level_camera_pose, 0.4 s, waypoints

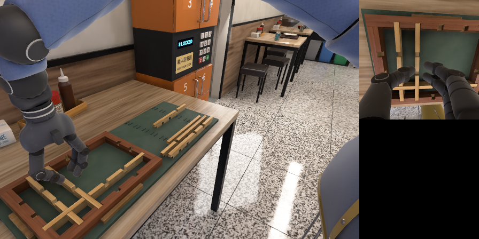R -283 410 410, 4 100 7, 58 -8 81, 17, tips 0 -20 176, 15 19 178, -15 19 178. Base. Camera 489, 2 50 86, 100 -4 0
R429602353504600507558492581017t500500500i500500500m500500500 B500500500

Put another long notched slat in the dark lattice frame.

R448599360507600505588492547017i500501500
